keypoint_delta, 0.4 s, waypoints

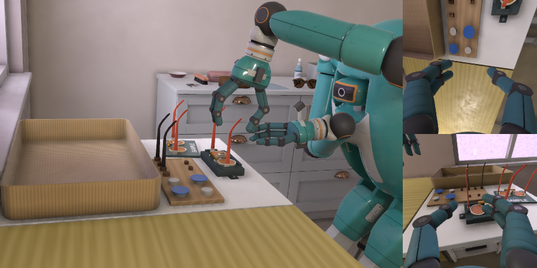R 175 329 1142, -97 17 -16, -16 -1 99, 45, tips 0 -31 146, 12 30 147, -12 31 147. L 92 247 973, -25 97 -4, 92 25 29, 64, tips 0 41 145, 12 -40 146, -12 -40 147. Base. Camera 432, 2 28 96, 100 -7 0

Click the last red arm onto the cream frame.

done
